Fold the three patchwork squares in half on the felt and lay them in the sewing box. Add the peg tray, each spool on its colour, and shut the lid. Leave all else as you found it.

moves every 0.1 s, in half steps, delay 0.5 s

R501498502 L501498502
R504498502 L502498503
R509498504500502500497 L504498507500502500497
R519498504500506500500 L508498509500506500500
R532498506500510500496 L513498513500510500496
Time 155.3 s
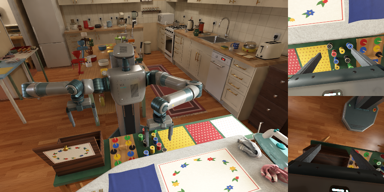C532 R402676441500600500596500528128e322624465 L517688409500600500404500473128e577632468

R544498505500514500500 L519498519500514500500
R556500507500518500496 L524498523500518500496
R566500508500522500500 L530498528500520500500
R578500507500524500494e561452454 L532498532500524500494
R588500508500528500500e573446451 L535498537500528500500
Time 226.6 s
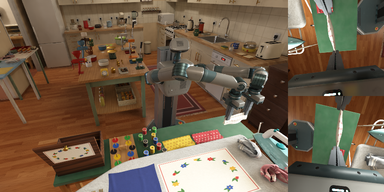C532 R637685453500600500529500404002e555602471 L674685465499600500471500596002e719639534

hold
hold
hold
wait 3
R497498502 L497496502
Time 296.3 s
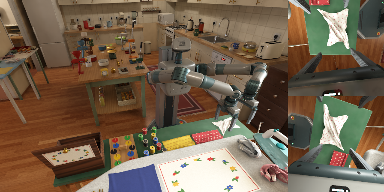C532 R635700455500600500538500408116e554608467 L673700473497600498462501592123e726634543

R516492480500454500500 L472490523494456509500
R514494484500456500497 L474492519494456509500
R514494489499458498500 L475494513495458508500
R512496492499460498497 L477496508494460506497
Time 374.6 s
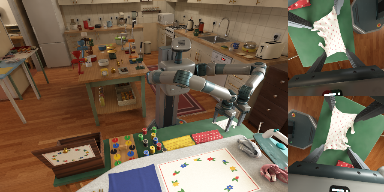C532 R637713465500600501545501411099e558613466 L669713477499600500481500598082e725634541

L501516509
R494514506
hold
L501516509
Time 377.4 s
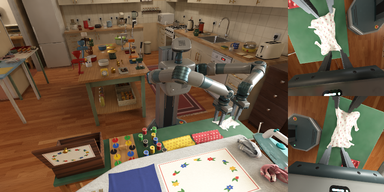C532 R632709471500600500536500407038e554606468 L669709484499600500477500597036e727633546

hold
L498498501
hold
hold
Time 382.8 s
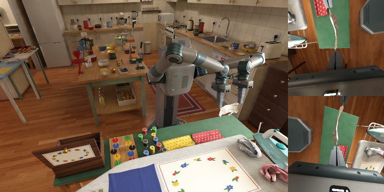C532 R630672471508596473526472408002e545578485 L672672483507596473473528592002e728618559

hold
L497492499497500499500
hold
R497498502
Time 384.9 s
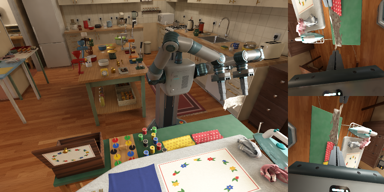C532 R630655467514587452524450417002e541566499 L674655479513587452476550583002e728614565

hold
hold
hold
hold
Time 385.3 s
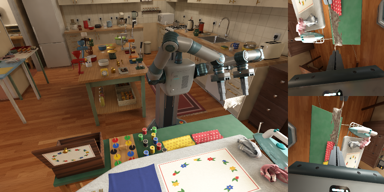C532 R630655467514587452524450417002e540566499 L674655479513587452476550583002e728614566

R496498500
R494498502 L499498503
R493498500 L501498502
R491498501 L504498502
R491498501 L504498502
R491498501
R493498500 L502496503
hold
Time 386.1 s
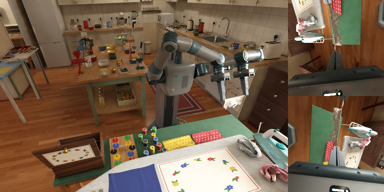C532 R629655467514587452524450417002e540566499 L675656480513587452476550583002e729614566

hold
hold
L498498501
hold
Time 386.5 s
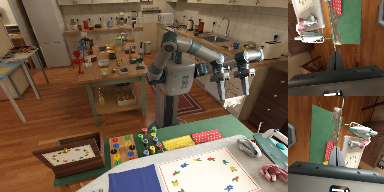C532 R629655467515587452524450417002e539566499 L675656480513587451476550583002e729615567

hold
L499498503
R493498500 L502498503
hold
R490500499 L505498504
R490500499
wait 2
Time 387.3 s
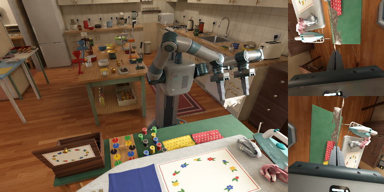C532 R629655467515587452524450417002e539566499 L675656480513587451476550583002e729615567

hold
R497498502 L498498501
R501498502 L494498502
R508498505 L487498499e493488493
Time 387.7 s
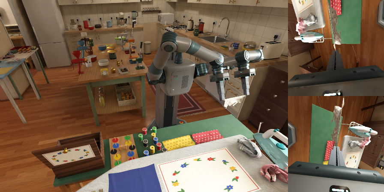C532 R628655467515587452524450417002e538566499 L676656480512587451476550583002e729616567

R510498505 L485498498
R511498507 L483496496
R510498505e518500505 L485498498
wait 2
R499498503
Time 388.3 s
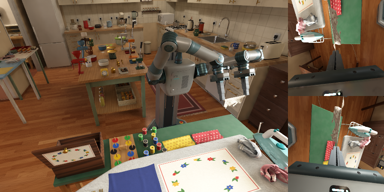C532 R628655467515587452524450417002e539566499 L676656480513587451476550583002e729615567

hold
hold
hold
R501498502 L494496502
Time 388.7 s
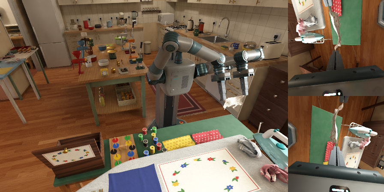C532 R630655467514587452524450417002e541566500 L673656479513587452476550583002e728613566

R504498502 L490496499
R508498505 L487496499
R510498505 L483498496
R510498505 L485498498
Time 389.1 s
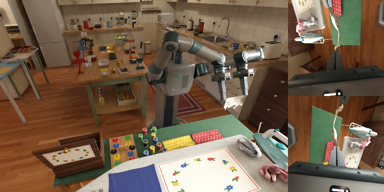C532 R631655468514587452524450417002e541566500 L673656479513587452476550583002e728613565

R509498504 L485498498
R505498504
hold
hold
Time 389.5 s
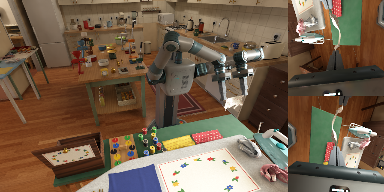C532 R632655468514587452524450417002e542566500 L672655479513587452476550583002e727613565

hold
hold
R497506495503500501500 L502506496503500501500
R496516486506500501500 L505516490506500501500
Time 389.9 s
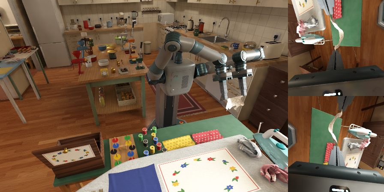C532 R633655468514587452524450417002e544566500 L670655478513587452476550583002e727612563

R496532472511500502500 L512532478511500502500
R497546462517500504500 L517546468517500504500
R497560450523500507500 L524558459523500507500
R498570444526500507500 L527568452526500507500
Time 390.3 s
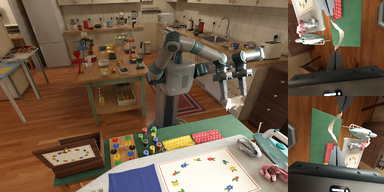C532 R634655468514587452524450417002e544566500 L670655478513587452476550583002e726612563

R497576443529500508500 L527576452529500508500
R498580444529500508500 L525580453529500508500e488528444
R499578453529500508500 L522576460528500506500e485526443
R500574462526500507500 L516572466526500507500e485526446
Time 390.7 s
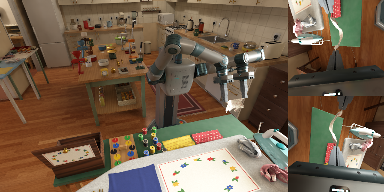C532 R634660465513589457525455414002e544570495 L672660475512589456475545586002e726614560

R499566472525500506500 L510566475525500506500e483526447
R500562481525500506500 L505562482523500507500e482526450
R500558486523500507500 L501556487523500507500e482524452
R501556490523500507500 L501554490523500507500
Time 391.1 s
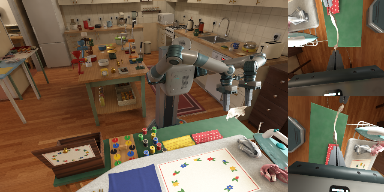C532 R634672456509595471526470408002e546582482 L677672467507596471473529592002e725618552

R500554493518500505500 L501554494519500504500
R501552497515500505500 L499552498514500503500
R496550505e516538485 L496550505508500502500
R494548513e510528489 L493546511
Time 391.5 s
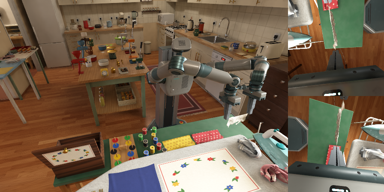C532 R634683450505599486527485405002e549595473 L680684462503599486473514595002e723622544

R492546521e503516493 L492546521
R489544531e501514494 L490544530
R488542534e500510496 L488540534
R488538536502500499500 L488538536
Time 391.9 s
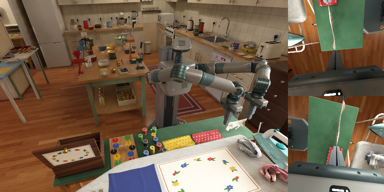C532 R635693448501600498528497404002e552605468 L680693461500600498472502596002e721626538

R488534536 L488534536
R488532536 L486530537
R488530536 L488528536
R489526535 L489526535
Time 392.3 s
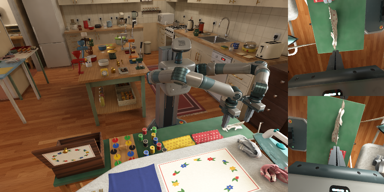C532 R634701451500600499528499404002e553608467 L679701463499600499472501596002e722630538

R490520533 L489520531
R492514524 L492514524
R494508516
L495502508
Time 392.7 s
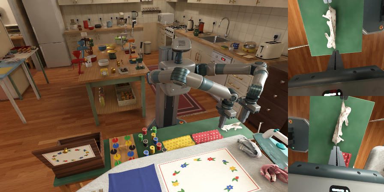C532 R632707457501600500528500404002e552608466 L677707469499600499472501596002e724633541

hold
hold
L498498501
hold
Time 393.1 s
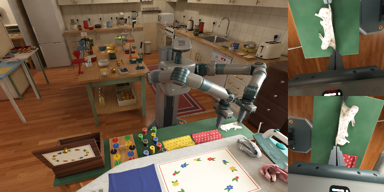C532 R631711462501600500528500404002e552608466 L676711474499600499472501596002e726635543

hold
hold
hold
L500498500
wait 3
